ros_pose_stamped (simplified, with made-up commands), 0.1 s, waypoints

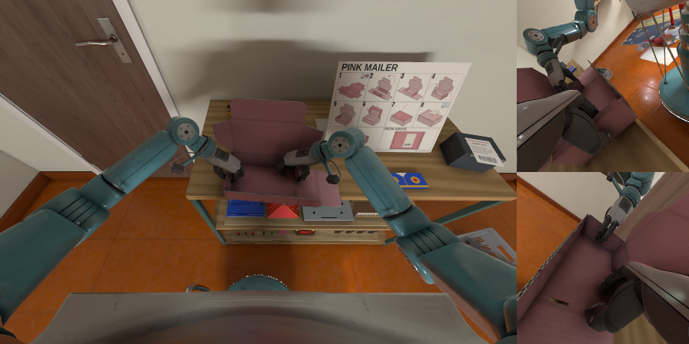R 489 -114 784, -1 0 -100, 41 91 0, 44, tips 15 19 124, 21 78 125, 4 80 125. L 470 94 790, 1 3 -100, 10 99 3, 3, tips 16 -35 123, 18 -53 124, 4 -54 123. Base. Head 0 56. Camera 159 0 1299, 56 0 -83, 0 -100 0
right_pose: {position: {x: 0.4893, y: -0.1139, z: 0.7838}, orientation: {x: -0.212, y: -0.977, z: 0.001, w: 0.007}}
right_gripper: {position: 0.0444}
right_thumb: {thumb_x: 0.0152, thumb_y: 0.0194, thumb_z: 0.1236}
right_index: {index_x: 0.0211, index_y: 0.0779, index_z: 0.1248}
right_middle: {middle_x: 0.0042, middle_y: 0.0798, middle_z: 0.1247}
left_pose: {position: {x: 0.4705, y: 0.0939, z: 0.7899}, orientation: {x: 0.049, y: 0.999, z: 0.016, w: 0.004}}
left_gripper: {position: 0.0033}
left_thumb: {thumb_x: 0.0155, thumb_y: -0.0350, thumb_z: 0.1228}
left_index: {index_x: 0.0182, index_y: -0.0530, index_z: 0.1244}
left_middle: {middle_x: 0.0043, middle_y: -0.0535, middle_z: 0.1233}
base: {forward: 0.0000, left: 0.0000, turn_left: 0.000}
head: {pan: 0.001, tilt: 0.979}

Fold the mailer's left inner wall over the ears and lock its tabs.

right_pose: {position: {x: 0.4901, y: -0.1108, z: 0.7990}, orientation: {x: -0.213, y: -0.977, z: 0.005, w: 0.018}}
right_gripper: {position: 0.0134}
right_thumb: {thumb_x: 0.0174, thumb_y: 0.0428, thumb_z: 0.1182}
right_index: {index_x: 0.0202, index_y: 0.0623, index_z: 0.1227}
right_middle: {middle_x: 0.0043, middle_y: 0.0709, middle_z: 0.1234}
left_pose: {position: {x: 0.4702, y: 0.0956, z: 0.7837}, orientation: {x: 0.049, y: 0.999, z: 0.016, w: 0.003}}
left_gripper: {position: 0.0000}
left_thumb: {thumb_x: 0.0168, thumb_y: -0.0623, thumb_z: 0.1104}
left_index: {index_x: 0.0198, index_y: -0.0360, index_z: 0.1164}
left_middle: {middle_x: 0.0045, middle_y: -0.0451, middle_z: 0.1196}
base: {forward: 0.0003, left: 0.0005, turn_left: 0.000}
head: {pan: 0.002, tilt: 0.977}
